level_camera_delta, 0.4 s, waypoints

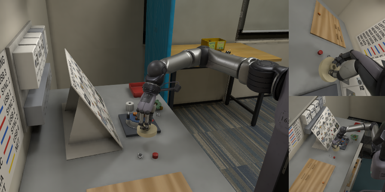R 27 465 726, 1 100 -1, -42 -1 -91, 17, tips 13 24 104, 20 54 105, 5 53 105, -8 36 47. Base. Camera 546, 2 43 90, 100 -4 0

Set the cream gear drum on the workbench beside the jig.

R500548500500495500485t501512496i499494498m500493498r500500500 B500500500
